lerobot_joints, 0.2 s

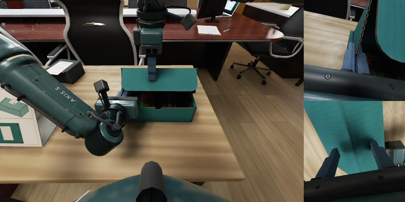R joints 121 10 -104 79 -59 89 -24, 461 -1 190, 0 0 -100, -100 3 0, 62. L joints 114 19 -134 137 13 -98 134, 462 94 104, 98 -3 -21, -3 -100 -1, 2. Torso joints 265. Base. Head 0 44. Camera 111 0 396, 72 0 -69, 0 -100 0
{"right_j1.pos": 120.6, "right_j2.pos": 10.4, "right_j3.pos": -103.6, "right_j4.pos": 79.0, "right_j5.pos": -59.2, "right_j6.pos": 89.0, "right_j7.pos": -23.7, "right_grip.pos": 57, "left_j1.pos": 113.5, "left_j2.pos": 18.8, "left_j3.pos": -134.0, "left_j4.pos": 136.8, "left_j5.pos": 13.0, "left_j6.pos": -97.7, "left_j7.pos": 133.6, "left_grip.pos": 2, "t1.pos": 264.5, "forward.pos": 0.0, "left.pos": 0.0, "turn_left.pos": 0.0, "pan.pos": -0.1, "tilt.pos": 44.0}

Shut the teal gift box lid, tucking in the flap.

{"right_j1.pos": 120.9, "right_j2.pos": 11.1, "right_j3.pos": -105.0, "right_j4.pos": 83.0, "right_j5.pos": -63.4, "right_j6.pos": 84.9, "right_j7.pos": -21.3, "right_grip.pos": 50, "left_j1.pos": 113.7, "left_j2.pos": 19.0, "left_j3.pos": -133.7, "left_j4.pos": 136.9, "left_j5.pos": 13.3, "left_j6.pos": -97.6, "left_j7.pos": 133.6, "left_grip.pos": 0, "t1.pos": 264.4, "forward.pos": 0.0, "left.pos": 0.1, "turn_left.pos": 0.0, "pan.pos": 0.0, "tilt.pos": 44.0}
